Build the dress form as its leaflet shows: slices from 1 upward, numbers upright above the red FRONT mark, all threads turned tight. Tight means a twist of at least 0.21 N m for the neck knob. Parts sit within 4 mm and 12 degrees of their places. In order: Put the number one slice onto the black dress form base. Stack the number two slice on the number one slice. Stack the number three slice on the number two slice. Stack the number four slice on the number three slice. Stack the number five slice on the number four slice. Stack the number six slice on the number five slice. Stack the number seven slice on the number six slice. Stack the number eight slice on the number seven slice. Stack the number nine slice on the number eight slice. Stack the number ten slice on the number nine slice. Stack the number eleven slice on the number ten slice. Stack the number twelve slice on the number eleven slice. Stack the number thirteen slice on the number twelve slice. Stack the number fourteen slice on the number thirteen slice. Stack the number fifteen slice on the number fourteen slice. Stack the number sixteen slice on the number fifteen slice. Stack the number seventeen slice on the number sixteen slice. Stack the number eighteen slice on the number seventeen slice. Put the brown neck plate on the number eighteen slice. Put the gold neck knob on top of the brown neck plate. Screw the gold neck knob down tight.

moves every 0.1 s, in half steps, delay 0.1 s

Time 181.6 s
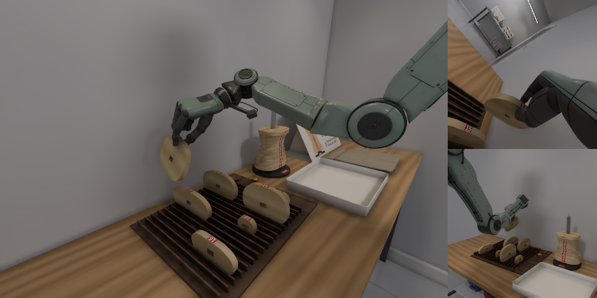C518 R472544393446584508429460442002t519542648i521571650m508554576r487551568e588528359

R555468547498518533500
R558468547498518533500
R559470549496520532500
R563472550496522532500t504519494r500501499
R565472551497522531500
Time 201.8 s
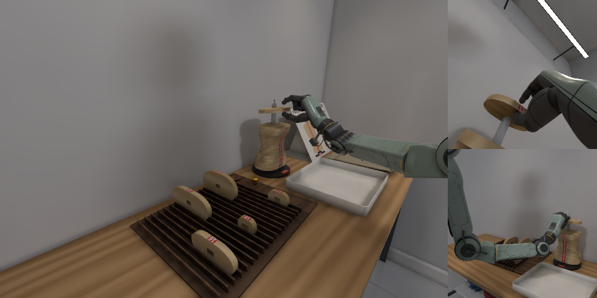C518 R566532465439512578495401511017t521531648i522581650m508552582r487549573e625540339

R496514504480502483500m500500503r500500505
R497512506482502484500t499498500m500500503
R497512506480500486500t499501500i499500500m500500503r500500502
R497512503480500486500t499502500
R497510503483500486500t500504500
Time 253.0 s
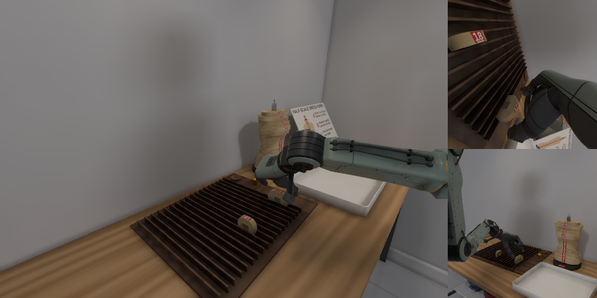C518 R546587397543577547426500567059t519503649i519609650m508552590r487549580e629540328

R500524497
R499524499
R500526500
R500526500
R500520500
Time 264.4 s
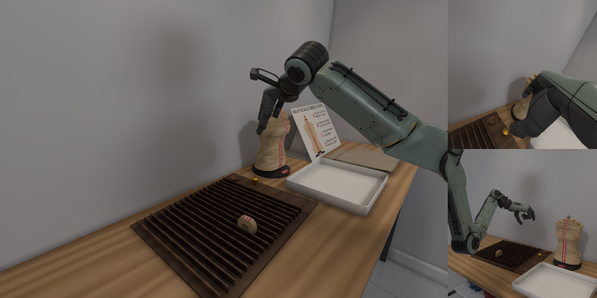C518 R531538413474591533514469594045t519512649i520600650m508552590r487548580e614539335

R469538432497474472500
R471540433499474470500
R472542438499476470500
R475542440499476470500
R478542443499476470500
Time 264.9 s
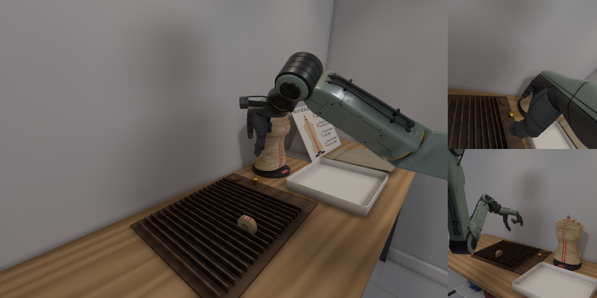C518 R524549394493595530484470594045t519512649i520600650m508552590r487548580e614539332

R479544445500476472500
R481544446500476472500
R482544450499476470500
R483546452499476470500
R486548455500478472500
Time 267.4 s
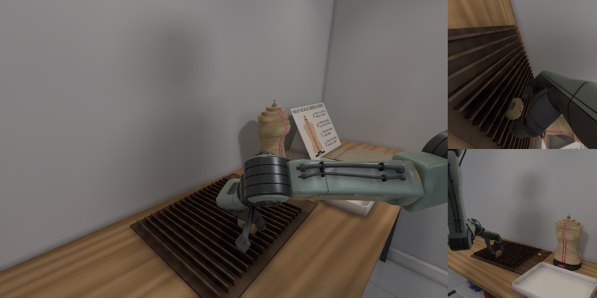C518 R517592364538582542426500567045t519512649i520600650m508552590r487548580e605538327

R500524500
R500520500
R500512500
R500506500
hold
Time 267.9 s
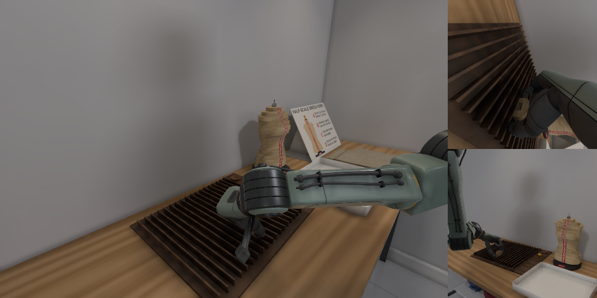C518 R517597364538582542426500567045t519512649i520600650m508552590r487548580e605538327

hold
Rt500502500i500499500
Rt500505500i500495500
Rt500508500i500492500
Rt500510500i500490500
Rt500511500i500489500
Rt500502500i500497500
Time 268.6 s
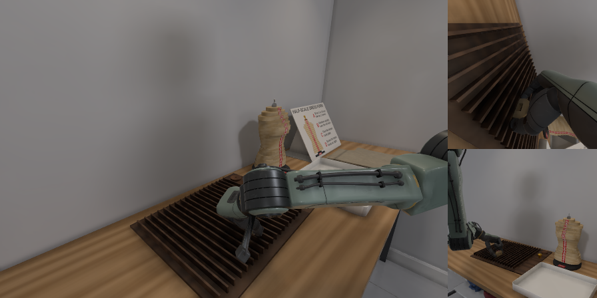C518 R517597364538582542426500567032t520521649i520591650m508552590r487548580e605538327

Rt501507498i501491498m500500497r500500498
Rt501515497i502483497m500499496r500500496
Rt501519496i502481496
R500492500t501521496i502480496m500500496r500500496
R500482500i503480496m500500496r500500497
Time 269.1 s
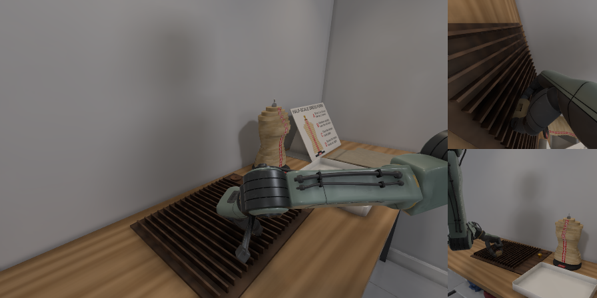C518 R517597364538582542426500567029t520522648i519589650m508552585r487549575e605538327

R501468499t501521496m500500496r500500497
R501456501m500500496r500501497
R500450508499504504500
R500448520499508507500m500500496r500501497
R500446531499510510500
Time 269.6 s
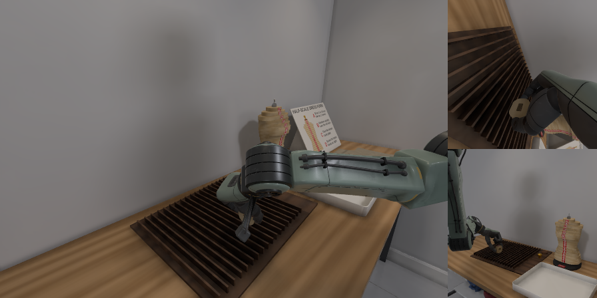C518 R517586365537583541427499568029t519522648i520589650m508552580r487550571e606538328

R501444538498512513500t502521496i502479496m500501497r500501497
R501444544500514517500
R502444551500516520500
R504444558498518521500m500501499r500501499
R505444562498520524500
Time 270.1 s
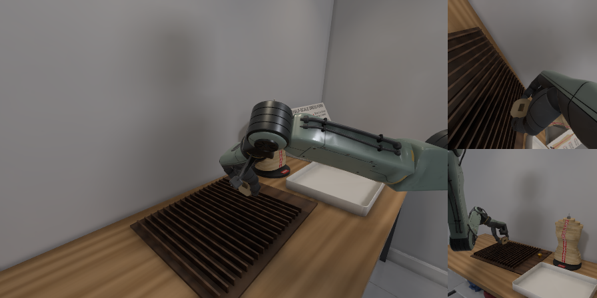C518 R517571377528589535437490577029t519522648i519588650m508553576r487551568e607538330

R505446565498522527500
R507448569498522527500
R508446574501522527500
R511448574501522527500
R512450575501522530500
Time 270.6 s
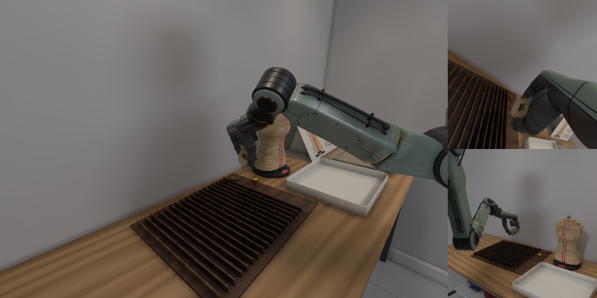C518 R518557395511595529459478588030t519522648i519588650m508554575r487552567e606538334

R514452576501524530500
R516454576501524530500
R519456577501524530500
R522456577503522528500
R522458577503522528500
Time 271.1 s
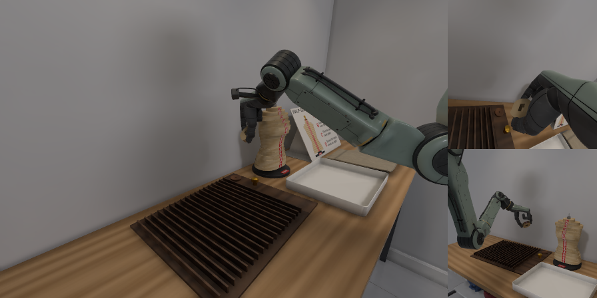C518 R521544417490595528487471595030t519522648i519588650m508554575r487552567e605537339

R525460577504524530500
R528462574504524530500
R531462574503524528500
R533464574501524530500
R536466571503524531500
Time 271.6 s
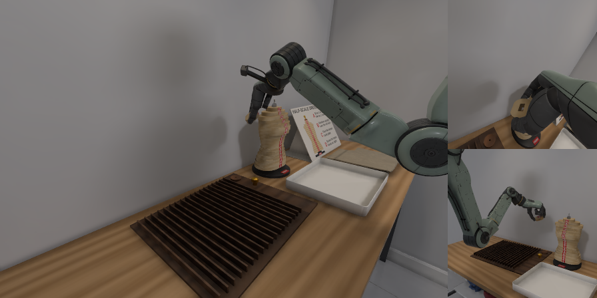C518 R528532438470589534517470594030t519522648i519588650m508554575r487552567e604536345

R539466568504524530500
R542466565504522530500
R543466561503522528500
R545470557503524528500
R545472554503524528500
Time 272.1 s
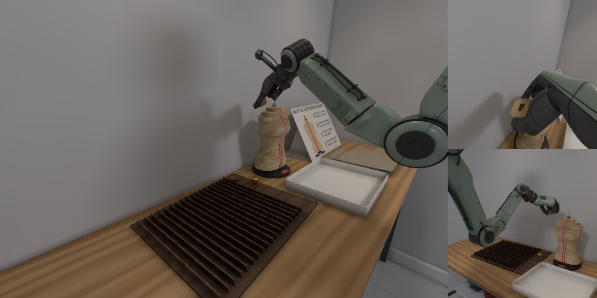C518 R539523457454578543544477587030t519522648i519588650m508554575r487552567e604535352

R545474548503522528500
R546478544503520528500
R544484538501518524500
R542490531501516521500
R537498526500514520500
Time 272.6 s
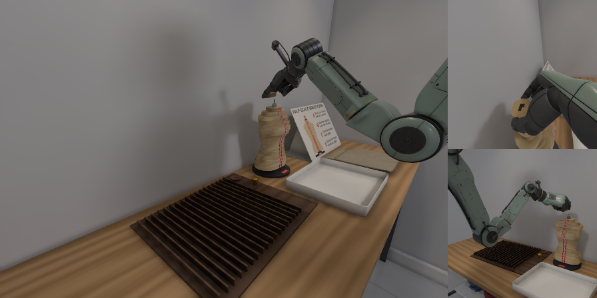C518 R552516471445563555565492575030t519522648i519588650m508554575r487552567e607534357

R532504519500512517500
R524508513500510511500
R517510506499506507500
R508506503500504503500
R504502501501502501500
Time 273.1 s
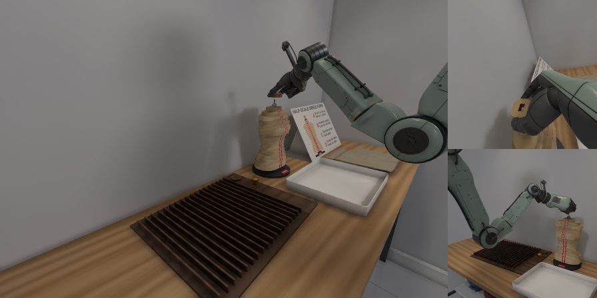C518 R558518474443558558571500570030t519522648i519588650m508554575r487552567e609535356

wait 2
R500500500
hold
R499502501
R494504506497504500500
R493508510496506499500
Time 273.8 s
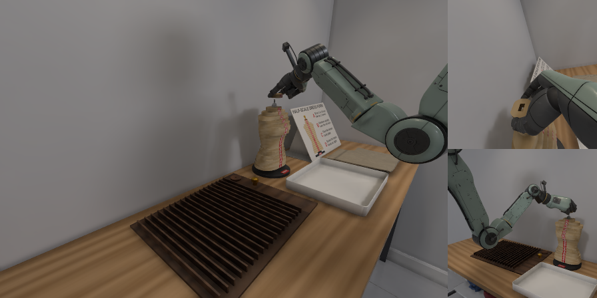C518 R557518475443558559572500569030t519522648i519588650m508554575r487552567e609535357

R494516508
R497526503
R501528499
R501528499
R500528500
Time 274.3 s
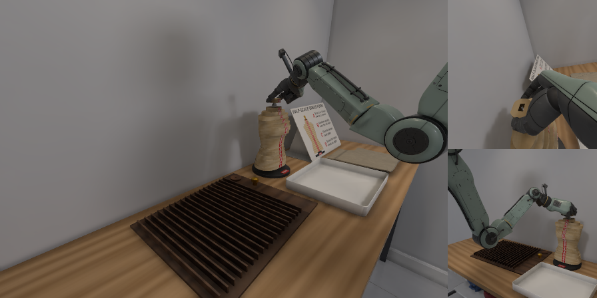C518 R557524476445559559573500568030t519522648i519588650m508554575r487552567e609535356

R500526500
R500516500
hold
hold
R500502500t500511498i501490498
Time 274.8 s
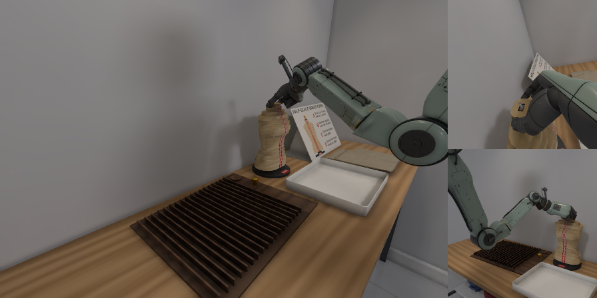C518 R557528476445558560573500568030t519522648i519588650m508554575r487552567e610536354

Rt500499500i500499500
Ri500501500
hold
Rt501500500i500501500
Rt500499500i500501500
Rt500495500i500505500m500500501r500500501
Rt500492500i500510500m500499506r500498506
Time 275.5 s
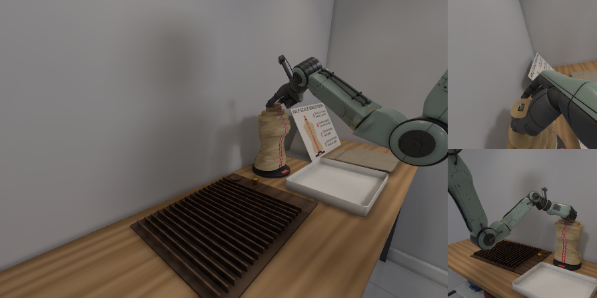C518 R557528476445558560573500568033t520520648i520590650m508554575r487552567e610536354

Rt500494500m500498509r500497508
Rt500498500i500504500m500498509r500497508
Rm500500507r500499506
Ri500499500m500501505r500500504
R501498499
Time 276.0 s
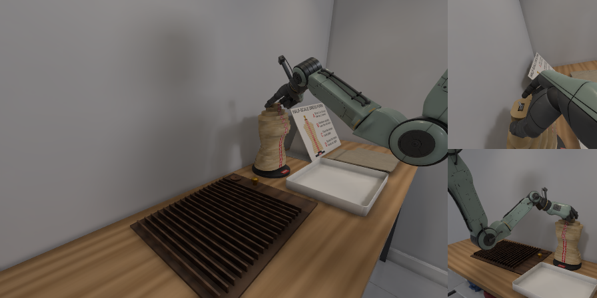C518 R557528476445559559573500568043t519513648i520599650m508552586r487548577e610536354

R503494497
R506488494m500500501r500500501
R510480490
R511472486
R516464482
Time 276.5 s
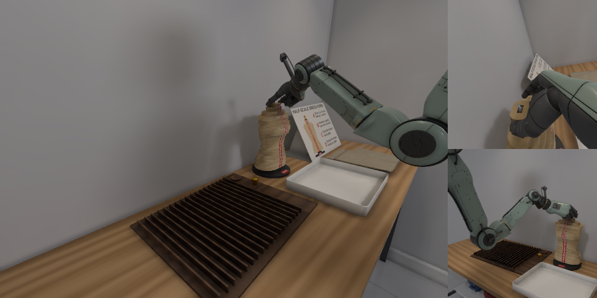C518 R558526474445558559573500568043t519514648i520599650m508552590r487548580e610536354

R513470485
R507486493
hold
hold
hold
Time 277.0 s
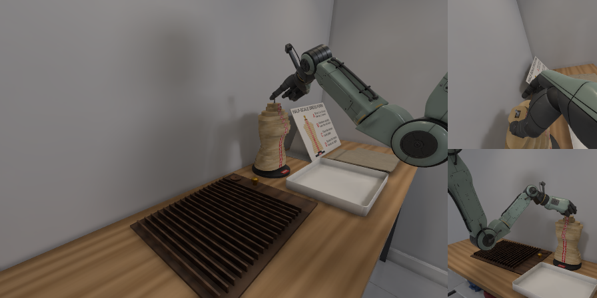C518 R561520471445558559573500568043t519514648i520599650m508552590r487548580e611536354

Ri500501500
Rt500494501i499507501
Rt500484501i500516500
Rt500480500i500518499
Rt500481498i500518498
Rt500488498i500511498
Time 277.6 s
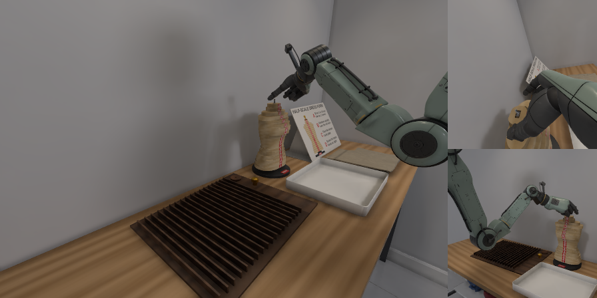C518 R561520472445558559573500568066t519499650i519614650m508552590r487548580e611536354

hold
hold
hold
R483496494500496497500t500503501i500491502
R466492488501490493500t500507502i500488502
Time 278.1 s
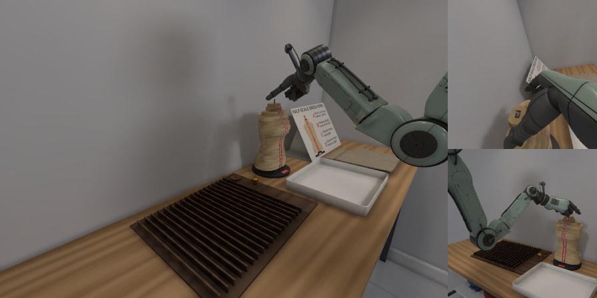C518 R560520471445559559573500568083t519487647i519625648m508552590r487548580e611536354

R452492486504486490500t500510501i500487501
R442496481503484489500t500511500i500489500
R437506478503480486500t500510500i500490500
R431514475502476484500t500509499i500490495
R429526474502474482500t500510500i500489489
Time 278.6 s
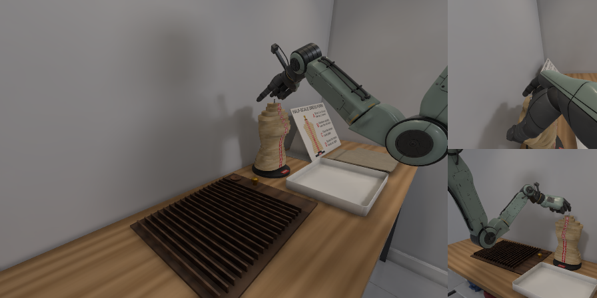C518 R545520466443564552561490578057t519502649i519604650m508552590r487548580e607535354

R429536474500474480500t500509497i501490484
R431546473499474479500t500510491i501496492
R432552474497472477500t502511484i502497492
R439560476496472476500t502510488i500499500
R445566476497474475500t500506501i501493494m500500498r500500498
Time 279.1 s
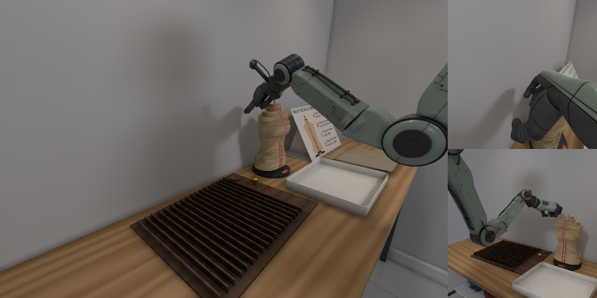C518 R526533458446576537537481591033t521520636i521591633m508552590r487548580e604535353

R452574477496474473500t499498500i500499497m499500500r500500501
R459578478493474473500t500500496i500501500m500500501r500500501
R468580481492476472500t501500492i499503500m500500501r500500501
R475580483492476472500i500501499
R482578487493478473500t500500497
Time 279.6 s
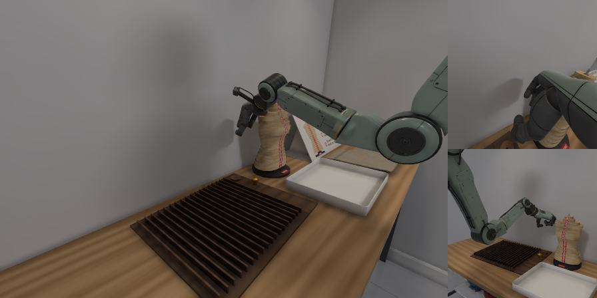C518 R515554452462590521508480598030t522523631i522590631m508552590r487548580e600534353

R487580490492478474500
R492578491490478473500t500500499
R496572493492480474500
R499568496492482477500
R499566499492482477500
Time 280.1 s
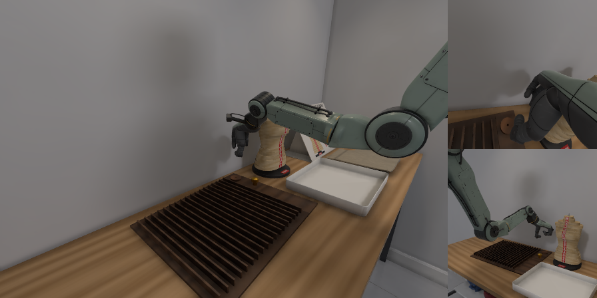C518 R513576448483598508484489598030t522523629i522590630m508552590r487548580e596532357

R499560501492484480500
R500556503493486484500
R500548506496490487500
R501544504497492491500
R500534503499496496500
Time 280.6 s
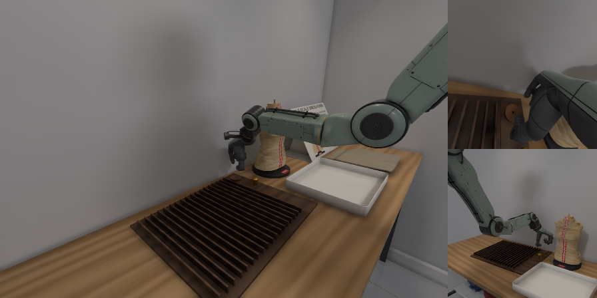C518 R514592449499600501470499595030t522523629i522590630m508552590r487548580e591528362

R500528500
R499516499
R501510499
hold
hold
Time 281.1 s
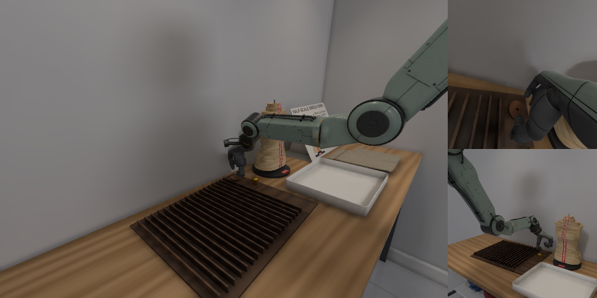C518 R514598449500600500469500595030t522523629i522590630m508552590r487548580e590527364

hold
R500514500
R500528500
R500532500
R500526500
R500520500
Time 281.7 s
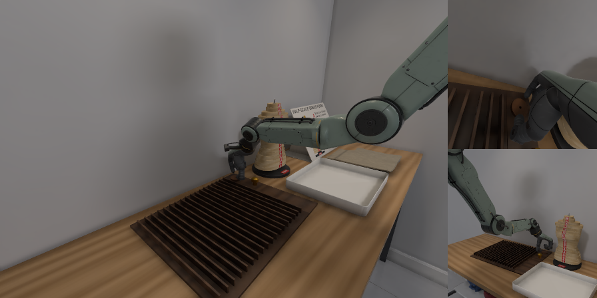C518 R514603449500600500469500595030t522523629i522590630m508552590r487548580e588526365

R500514500
hold
hold
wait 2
Rt500503500i500496500
Rt501505500i501495501
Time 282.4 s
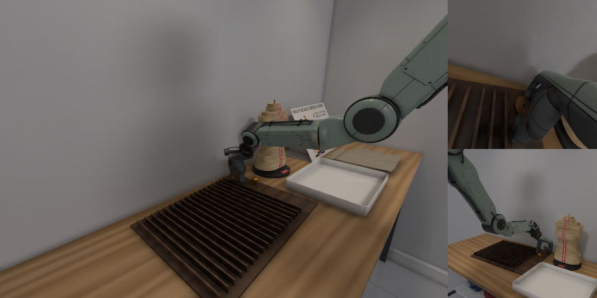C518 R514606449500600500469500595030t522523629i522590630m508552590r487548580e588526365

hold
Rt500502500
Ri500498499m500500499r500500499
Rt500502499i500496498m500499496r500500496
R501498499
R501490499t500504499m500500496r500500496
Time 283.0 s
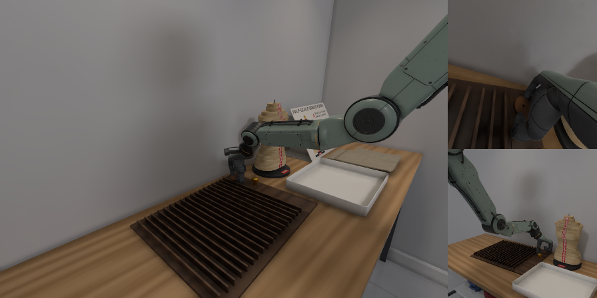C518 R514606449500600500469500595024t522526629i522586630m508552587r487548577e588526365

R500476500i500496499m500500496r500500497
R500460500m500500496r500500497
R501446501500496500500m500500496r500500497
R503436506500494500500t500504499m500500496r500501497
R507424510499490501500m500501497
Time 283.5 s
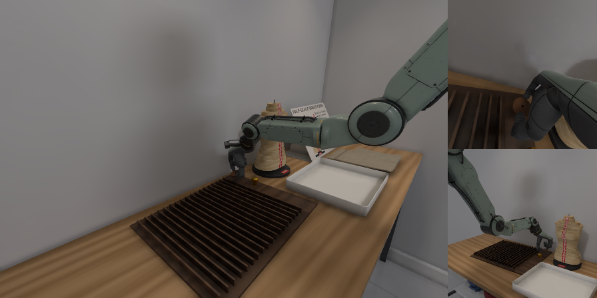C518 R514597449500600500468499595022t522527629i522585630m508552581r487548573e590527363

R510418513499486501500
R514410517501482501500m500501499r500501498
R517404520501480501500
R521402521499480501500
R524398524500478503500
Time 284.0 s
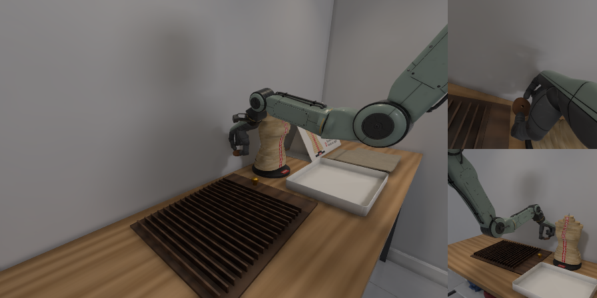C518 R518571453498600501454498589023t522527629i522585630m508553578r487550569e594528366

R527398527501476501500
R529400530500476500500
R535402533500478500500
R539406534500478500500
R545412534500480500500
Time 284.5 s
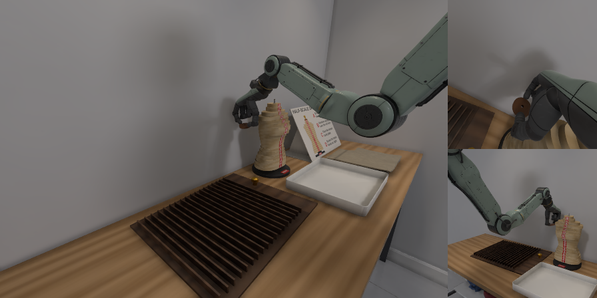C518 R525547460496600502437496578023t522527629i522585630m508553578r487550569e595524374

R551418534499482499500
R555428533499482499500
R558436533499484499500
R558448530497488497500
R558456527499490496500
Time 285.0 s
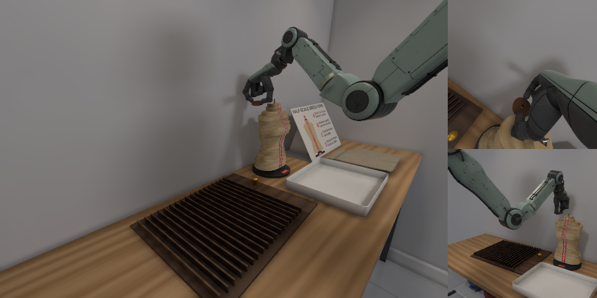C518 R540524470496600502424496565023t522527629i522585630m508553578r487550569e599515390

R556468523499490496500
R552482519497492497500
R544492516497494497500
R534500512
R523504506
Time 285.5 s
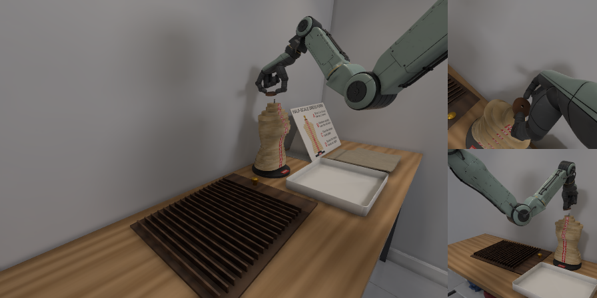C518 R553518475499600500419499559023t522527629i522585630m508553578r487550569e604512396

R511504503
hold
R501500501
hold
hold
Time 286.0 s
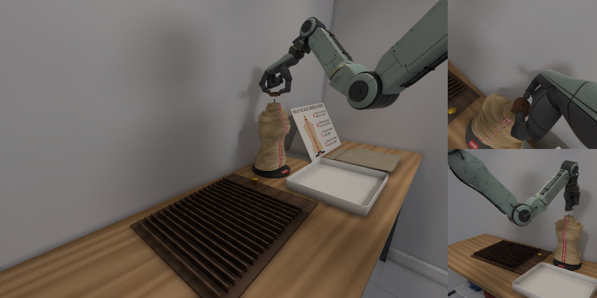C518 R557519476499600500419500559023t522527629i522585630m508553578r487550569e606512396

hold
R500502500494498503500
R501506501487498507500
R503506503484500510500
R501506504484502513500
R501506501486500511500
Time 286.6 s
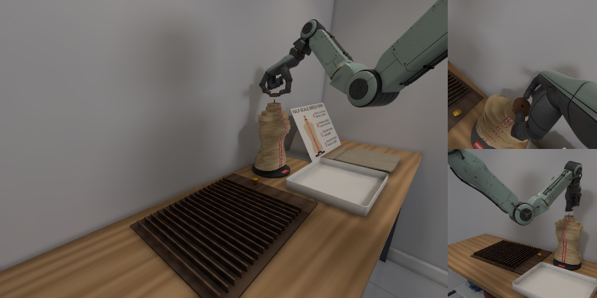C518 R557520476494599491419501558023t522527629i522585630m508553578r487550569e608510399

R501506501487500510500
R500508500493500507500
R500510500497500503500
hold
R500502500
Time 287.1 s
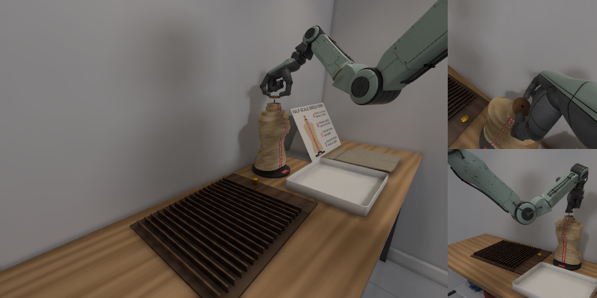C518 R557522476488598483419500558023t522527629i522585630m508553578r487550569e609510400

hold
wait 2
R500502500
R499504501
R499504499
hold
